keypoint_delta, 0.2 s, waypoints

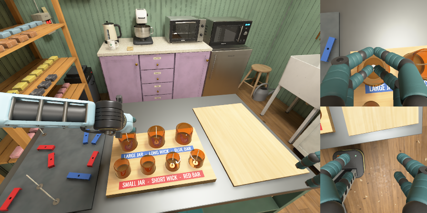R 370 315 160, 0 98 20, 100 0 0, 76, tips 19 -46 131, 19 46 131, -19 46 131, -19 -47 131. L -136 422 404, -3 80 60, 100 0 5, 0, tips 19 7 130, 19 -7 130, -19 -8 131, -19 8 131. Base. Camera 548, 0 62 78, 100 0 0

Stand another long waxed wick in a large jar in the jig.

R500500500495500500504500500t500500500i500501500m500501500 L500500500509500501491500500t500508500i500493500m500494500r500506500 B500500500
